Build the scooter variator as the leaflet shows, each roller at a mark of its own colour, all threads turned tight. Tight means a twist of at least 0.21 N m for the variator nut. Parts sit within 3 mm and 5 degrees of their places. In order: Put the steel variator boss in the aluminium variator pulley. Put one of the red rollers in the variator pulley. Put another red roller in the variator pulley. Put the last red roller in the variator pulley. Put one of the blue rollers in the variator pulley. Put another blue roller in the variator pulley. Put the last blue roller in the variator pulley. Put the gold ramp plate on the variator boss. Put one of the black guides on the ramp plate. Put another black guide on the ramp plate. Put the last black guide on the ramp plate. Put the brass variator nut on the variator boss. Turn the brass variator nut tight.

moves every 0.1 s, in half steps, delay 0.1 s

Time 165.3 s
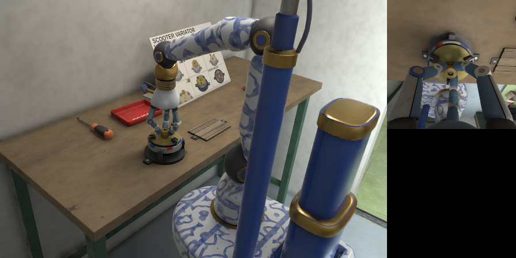C530 R485644497500600500593500538020t500482646i514505645m485514646e546554451

R499498496500504500500t501525486i470498483
R499498496500514500500t501525486i470499483m522464475
R499498496500520502500t501525486
R499498496500516502500t501525486i470500483
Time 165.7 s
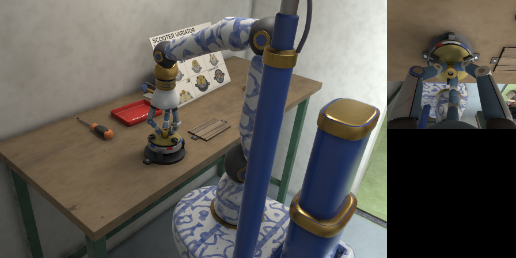C530 R485644497500600500594500533020t500482646i514505645m485514646e546554451

Rt501525485m521463474
Rt501525485
R497498496500504500500t501525486i469501483
Rt502525486
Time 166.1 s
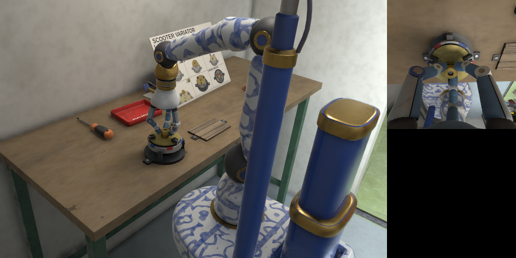C530 R485644497500600500596500530020t500482646i514505645m485514646e546554451

Rt502525486
Rt501519490i476497487m519470481
Rt500507497i492499497m508492496
Rt500500499i502497500m500501500
